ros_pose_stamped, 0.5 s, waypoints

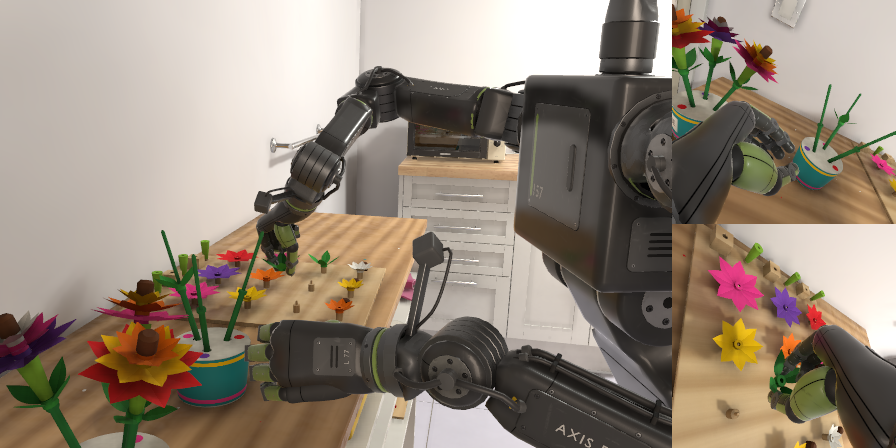R 454 -298 81, -15 -15 -98, 68 -73 1, 8, tips 15 30 124, 15 63 125, 7 44 70, -10 40 63, -22 40 57. L 449 141 129, 30 -87 -40, -95 -25 -16, 11, tips 15 -34 124, 21 -60 125, 4 -60 125, -12 -60 122, -28 -62 109. Base. Camera 442 786 419, -7 -97 -23, -100 7 1
right_pose: {position: {x: 0.4539, y: -0.2980, z: 0.0810}, orientation: {x: 0.925, y: 0.364, z: -0.098, w: 0.043}}
right_gripper: {position: 0.0082}
right_thumb: {thumb_x: 0.0152, thumb_y: 0.0299, thumb_z: 0.1241}
right_index: {index_x: 0.0154, index_y: 0.0626, index_z: 0.1251}
right_middle: {middle_x: 0.0066, middle_y: 0.0435, middle_z: 0.0703}
right_ring: {ring_x: -0.0097, ring_y: 0.0403, ring_z: 0.0628}
right_little: {little_x: -0.0217, little_y: 0.0397, little_z: 0.0567}
left_pose: {position: {x: 0.4490, y: 0.1409, z: 0.1294}, orientation: {x: 0.634, y: -0.545, z: 0.473, w: 0.278}}
left_gripper: {position: 0.0111}
left_thumb: {thumb_x: 0.0147, thumb_y: -0.0336, thumb_z: 0.1243}
left_index: {index_x: 0.0210, index_y: -0.0595, index_z: 0.1254}
left_middle: {middle_x: 0.0041, middle_y: -0.0598, middle_z: 0.1249}
left_ring: {ring_x: -0.0125, ring_y: -0.0601, ring_z: 0.1218}
left_little: {little_x: -0.0278, little_y: -0.0621, little_z: 0.1093}
base: {forward: 0.0000, left: 0.0000, turn_left: 0.000}

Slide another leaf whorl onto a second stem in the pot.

right_pose: {position: {x: 0.4966, y: -0.1950, z: 0.1311}, orientation: {x: 0.861, y: 0.487, z: -0.126, w: 0.072}}
right_gripper: {position: 0.0059}
right_thumb: {thumb_x: 0.0151, thumb_y: 0.0306, thumb_z: 0.1239}
right_index: {index_x: 0.0154, index_y: 0.0605, index_z: 0.1250}
right_middle: {middle_x: 0.0066, middle_y: 0.0434, middle_z: 0.0705}
right_ring: {ring_x: -0.0098, ring_y: 0.0403, ring_z: 0.0630}
right_little: {little_x: -0.0215, little_y: 0.0397, little_z: 0.0567}
left_pose: {position: {x: 0.4481, y: 0.1410, z: 0.1300}, orientation: {x: 0.634, y: -0.545, z: 0.473, w: 0.278}}
left_gripper: {position: 0.0109}
left_thumb: {thumb_x: 0.0147, thumb_y: -0.0337, thumb_z: 0.1243}
left_index: {index_x: 0.0210, index_y: -0.0592, index_z: 0.1257}
left_middle: {middle_x: 0.0041, middle_y: -0.0599, middle_z: 0.1249}
base: {forward: -0.0001, left: -0.0001, turn_left: 0.000}
